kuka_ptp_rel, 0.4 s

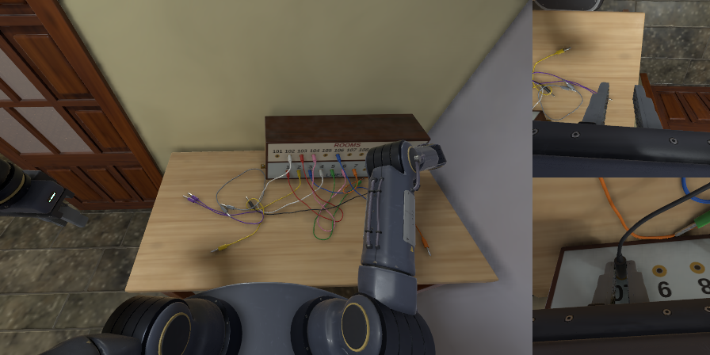R joints 10 71 -67 57 -98 -55 104, 628 -524 71, 47 3 -88, -3 100 1, 12. L joints -6 -26 -19 109 -26 86 -16, 239 390 384, 11 -1 -99, 4 100 -1, 29. Torso joints 586. Base. Head 0 52. Camera 44 0 773, 61 0 -79, 0 -100 0

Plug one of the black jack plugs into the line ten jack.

R: PTP_REL {A1 -0.42, A2 -0.71, A3 0.41, A4 2.45, A5 0.64, A6 0.41, A7 -2.23}
R: GRIP(0.3)
L: PTP_REL {A1 0.01, A2 -0.09, A3 0.00, A4 0.03, A5 -0.01, A6 0.03, A7 -0.03}
SET_base({forward 0.1, left 0.0, turn_left 0.04})
